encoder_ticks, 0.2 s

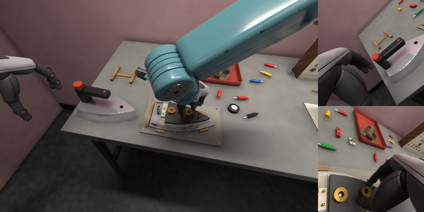R joints 136 13 -121 119 90 -91 155, 472 -123 854, 0 0 -100, 54 -84 0, 15, tips 14 25 124, 16 66 126, 6 45 63. L joints 97 70 -61 134 75 -81 46, 480 245 938, 0 0 -100, -96 29 0, 84, tips 15 3 124, 24 -96 125, 7 -97 125. Torso joints 157. Base. Camera 213 -8 1203, 63 -7 -77, -10 -99 0
3595,2197,676,3397,3075,1017,3810,15,14,25,124,16,66,126,6,45,63,3151,2849,1352,3570,2906,1130,2566,84,15,3,124,24,-96,125,7,-97,125,157,0,0,2048

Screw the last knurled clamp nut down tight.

3618,2284,656,3525,2886,1114,3604,16,15,25,124,16,67,126,6,43,68,3151,2848,1351,3570,2905,1130,2566,84,15,3,124,24,-96,125,7,-97,125,157,0,0,2048
